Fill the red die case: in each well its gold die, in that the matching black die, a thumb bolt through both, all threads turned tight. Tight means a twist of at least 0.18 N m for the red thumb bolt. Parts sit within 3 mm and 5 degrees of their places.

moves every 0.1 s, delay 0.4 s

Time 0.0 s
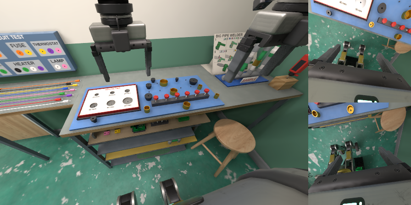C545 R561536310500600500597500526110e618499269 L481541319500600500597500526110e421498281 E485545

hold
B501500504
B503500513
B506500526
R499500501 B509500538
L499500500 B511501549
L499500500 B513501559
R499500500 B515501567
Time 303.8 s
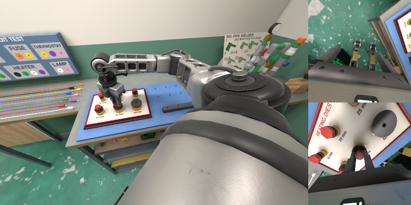C546 R456599343500600500579500439024e528550350 L418544254500600500560500580110e397506187 E447546

R500500500500553500500
R500500500500553500500
R500500500500553500500
R500500500500553500500
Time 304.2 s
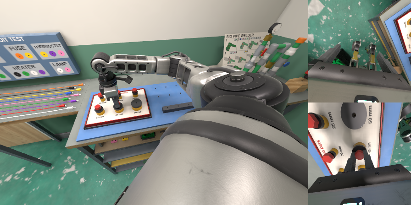C546 R456599343500600500511500401024e527552350 L418544254500600500560500580110e397506187 E447546

R500500500500554500500
R500500500500554500500
R500500500500553500500
R500500500500553500500
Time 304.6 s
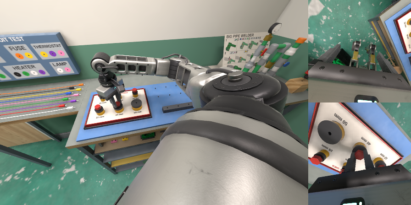C546 R456599343500600500444500417024e527553349 L418544254500600500560500580110e397506187 E447546

R500500500500553500500
R500500500500553500500
R500500500500554500500
R500500500500550500500e500502499
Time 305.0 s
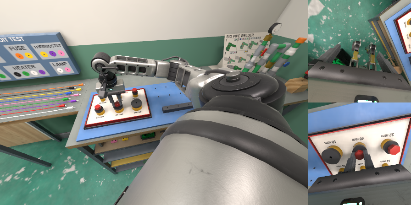C546 R456599343500600500401500483024e527556349 L418544254500600500560500580110e397506187 E447546

R500500500500531500500
hold
hold
hold
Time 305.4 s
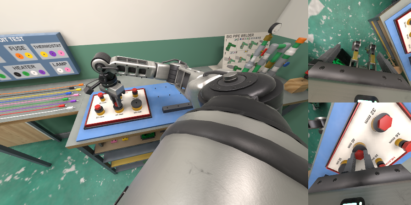C546 R456599343500600500426500567024e527558348 L418544254500600500560500580110e397506187 E447546

R500500500500500500511
hold
hold
hold
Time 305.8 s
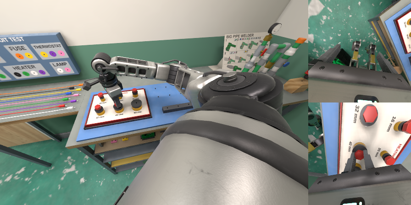C546 R452598342500600500439500580024e523557346 L413543253500600500561500579110e391505186 E447546

R500500500500488500500
R500500500500467500500
R501500500500452500500
R500500500500447500500
R500500500500447500500
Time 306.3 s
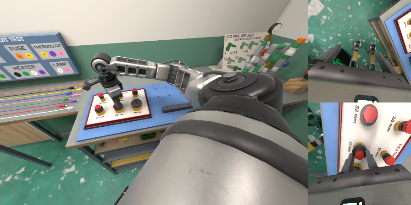C546 R452598342500600500440500580035e523557346 L413543253500600500561500579110e391505186 E447546

R500500501500447500500
R500500501500447500500
R500500500500447500500
R500500500500447500500
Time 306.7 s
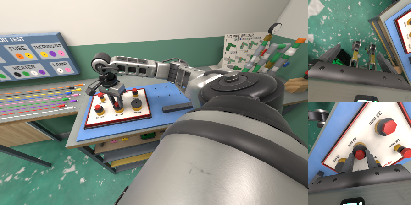C546 R452598342500600500402500519035e523555347 L413543253500600500561500579110e391505186 E447546

R500500500500446501500
R500500500500446500500
R500500500500447500500
R500500500500447500500
